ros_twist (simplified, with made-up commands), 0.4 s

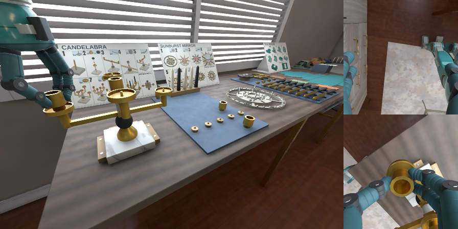R 524 17 176, 0 0 -100, 82 -58 0, 21, tips 0 -20 144, 12 18 146, -12 19 146. L 221 468 396, 0 0 -100, 0 -100 0, 126, tips 0 75 145, 12 -74 147, -12 -74 147. Base. Head -34 30. Camera 182 -51 276, 72 -48 -50, -56 -83 0

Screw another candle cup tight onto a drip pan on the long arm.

right_twist: {linear: {x: 0.000, y: 0.001, z: -0.001}, angular: {x: 0.01, y: 0.01, z: -0.79}}
right_gripper: {position: 0.006}
right_thumb: {thumb_x: 0.000, thumb_y: 0.000, thumb_z: 0.000}
right_index: {index_x: 0.000, index_y: 0.000, index_z: 0.000}
right_middle: {middle_x: 0.000, middle_y: 0.000, middle_z: 0.000}
left_twist: {linear: {x: 0.000, y: 0.000, z: 0.000}, angular: {x: 0.00, y: 0.00, z: 0.00}}
left_gripper: {position: 0.126}
left_thumb: {thumb_x: 0.000, thumb_y: 0.000, thumb_z: 0.000}
left_index: {index_x: 0.000, index_y: 0.000, index_z: 0.000}
left_middle: {middle_x: 0.000, middle_y: 0.000, middle_z: 0.000}
cmd_vel: {linear: {x: 0.000, y: 0.000}, angular: {z: 0.000}}
head: {pan: 0.00, tilt: 0.00}
